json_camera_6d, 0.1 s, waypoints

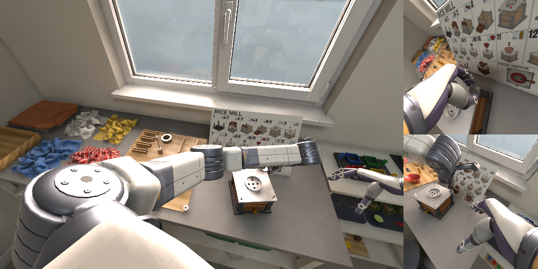R 469 191 567, -43 70 57, -17 -68 71, 96, tips 15 -12 123, 21 106 124, 4 106 125, -13 107 122, -28 104 102. L 273 145 749, 1 72 69, 69 49 -53, 30, tips 15 -24 124, 23 -69 126, 7 -70 126, -10 -41 66, -21 -39 59. Base. Camera 754, 0 -72 -69
{"right": {"position": [0.469, 0.191, 0.567], "rotation": [-0.888, -0.208, -0.409, -0.170, -0.679, 0.714], "gripper": 0.096, "thumb": [0.015, -0.012, 0.123], "index": [0.021, 0.106, 0.124], "middle": [0.004, 0.106, 0.125], "ring": [-0.013, 0.107, 0.122], "little": [-0.028, 0.104, 0.102]}, "left": {"position": [0.273, 0.145, 0.749], "rotation": [0.721, -0.484, 0.496, 0.693, 0.492, -0.528], "gripper": 0.030, "thumb": [0.015, -0.024, 0.124], "index": [0.023, -0.069, 0.126], "middle": [0.007, -0.070, 0.126], "ring": [-0.010, -0.041, 0.066], "little": [-0.021, -0.039, 0.059]}, "base": [0.000, 0.000, 0.000]}

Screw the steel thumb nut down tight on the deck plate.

{"right": {"position": [0.469, 0.192, 0.567], "rotation": [-0.890, -0.209, -0.405, -0.164, -0.682, 0.713], "gripper": 0.096, "thumb": [0.015, -0.012, 0.123], "index": [0.021, 0.106, 0.124], "middle": [0.004, 0.106, 0.125], "ring": [-0.013, 0.107, 0.122], "little": [-0.028, 0.104, 0.102]}, "left": {"position": [0.273, 0.146, 0.749], "rotation": [0.464, -0.614, 0.639, 0.886, 0.319, -0.337], "gripper": 0.029, "thumb": [0.015, -0.024, 0.124], "index": [0.023, -0.069, 0.126], "middle": [0.007, -0.070, 0.126], "ring": [-0.010, -0.041, 0.065], "little": [-0.022, -0.039, 0.059]}, "base": [0.000, 0.000, 0.000]}
